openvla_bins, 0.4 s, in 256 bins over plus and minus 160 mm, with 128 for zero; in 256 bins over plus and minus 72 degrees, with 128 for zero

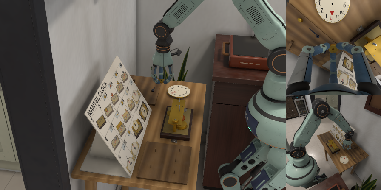R 83 -67 1751, -1 83 56, 5 56 -83, 19, tips 0 -19 146, 16 9 146, -14 8 146. Base. Camera 1816, 0 -83 -55

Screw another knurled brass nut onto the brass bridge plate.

167 163 77 128 63 86 7 128 128 128 128 128 128 128 128 128 128 128 128
